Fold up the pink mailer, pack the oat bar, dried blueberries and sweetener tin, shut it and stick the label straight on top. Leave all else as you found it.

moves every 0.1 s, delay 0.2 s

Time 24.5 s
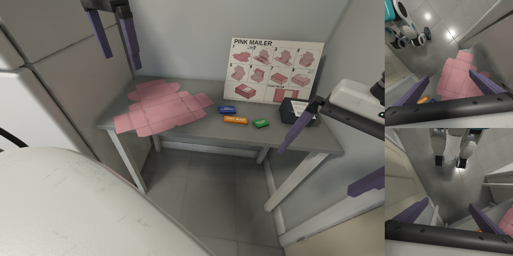C545 R568574296494600500421495561128e611514232 L448548366500600500419500558128e404497308 E537545

R505499500
hold
R500500500
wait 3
L500500501501500500500
L499501503503499501500
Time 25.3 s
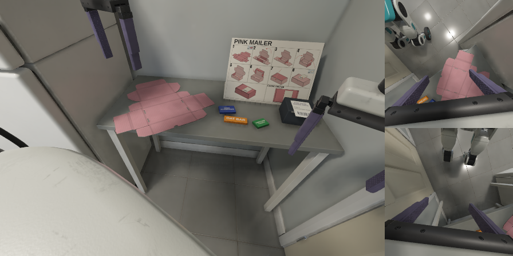C545 R572573296500600500419500558128e611513232 L448548366500600500419500558128e404497308 E537545

L498502505504499501500
L498502507506499501500e496498495
L497502509508498501500e495496493
L497502510510498502500e494497492
L496502512511498502500e493498490
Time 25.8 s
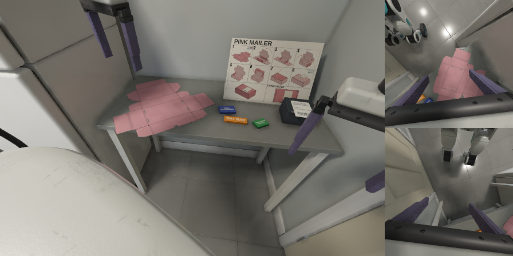C545 R572573296500600500419500558128e611513232 L447549369498600509417493556128e402497305 E537545

L497501514513498501500e492499489
L498501515514499500500e491500489
L499501514515500500500e490500487
L501500514516501499500e489500485
L504498513517502498500e487502484
